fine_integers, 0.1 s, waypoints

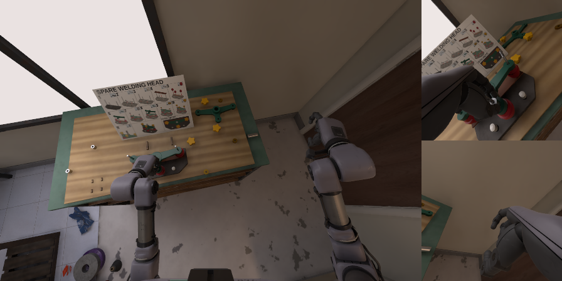R 468 -380 311, 34 -7 -94, 92 -18 34, 31, tips 15 15 109, 24 78 110, 5 43 74, -11 40 66, -27 38 59. L 363 254 132, 2 0 -100, -100 5 -2, 15, tips 15 -30 124, 22 -59 125, 5 -61 126, -12 -42 56, -28 -40 51. Base. Head 0 69. Camera 216 0 853, 36 0 -93, 0 -100 0
46836,-37957,31128,22043,18069,3133,3085,1516,1480,10935,2372,7788,11039,500,4343,7386,-1133,4042,6616,-2712,3798,5940,36293,25443,13171,-21586,22642,-205,1509,1533,-3017,12445,2153,-5925,12507,500,-6127,12574,-1174,-4248,5572,-2772,-4001,5060,0,0,0,24,11982

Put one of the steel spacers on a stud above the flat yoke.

46847,-37948,31082,22084,18074,3109,3070,1529,1447,10840,2363,7825,11062,500,4370,7323,-1142,4026,6539,-2714,3797,5948,36591,25844,16871,-21585,22643,-206,2448,1533,-2417,12445,2253,-6625,12507,500,-6727,12574,-1174,-4148,5872,-2772,-3901,5260,-3,-5,0,67,11968
